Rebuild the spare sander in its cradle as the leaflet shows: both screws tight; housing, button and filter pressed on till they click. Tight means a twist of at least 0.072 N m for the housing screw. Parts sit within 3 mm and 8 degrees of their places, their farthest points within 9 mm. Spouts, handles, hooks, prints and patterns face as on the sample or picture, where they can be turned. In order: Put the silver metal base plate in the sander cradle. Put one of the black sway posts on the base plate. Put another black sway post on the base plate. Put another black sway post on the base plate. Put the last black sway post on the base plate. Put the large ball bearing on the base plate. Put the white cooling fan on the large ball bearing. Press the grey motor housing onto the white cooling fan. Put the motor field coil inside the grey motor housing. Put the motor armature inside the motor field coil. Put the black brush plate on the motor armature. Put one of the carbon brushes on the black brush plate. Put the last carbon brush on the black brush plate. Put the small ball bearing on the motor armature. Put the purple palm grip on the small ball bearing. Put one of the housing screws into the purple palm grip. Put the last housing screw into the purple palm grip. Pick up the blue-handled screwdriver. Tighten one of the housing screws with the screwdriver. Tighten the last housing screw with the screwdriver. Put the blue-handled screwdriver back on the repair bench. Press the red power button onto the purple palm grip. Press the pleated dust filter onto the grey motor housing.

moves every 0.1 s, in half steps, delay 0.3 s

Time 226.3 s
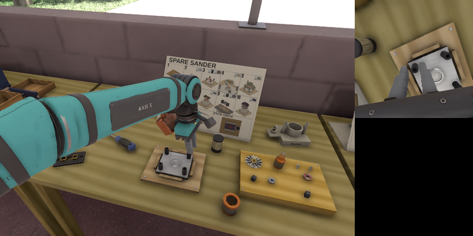C537 R518629374515599494455501410022

R653498427508542505500
R657498435508542504500
R663498444507542505500
R665498453507542505500
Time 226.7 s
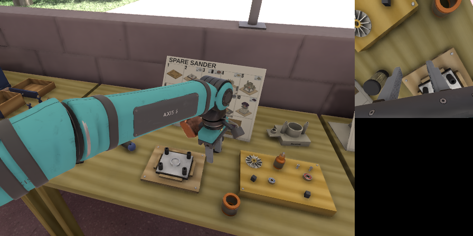C537 R538628364511599495440503420046

R668498461506542506500
R670498471505542504500
R670498481505542504500
R671498490504542505500
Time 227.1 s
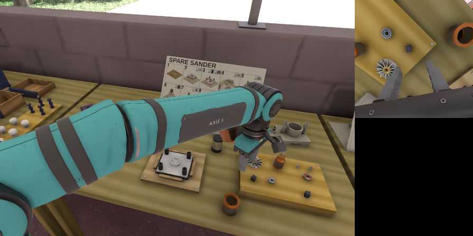C537 R563628355507600497423503436046

R662502496504540505500
R648510502504538505500
R621520506503532504500
R588526507501524503500
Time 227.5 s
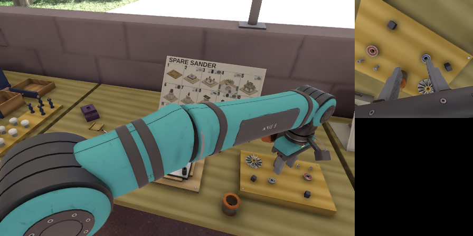C537 R590627352503600499411502455046

R555524507
hold
R510504501501502498500
hold
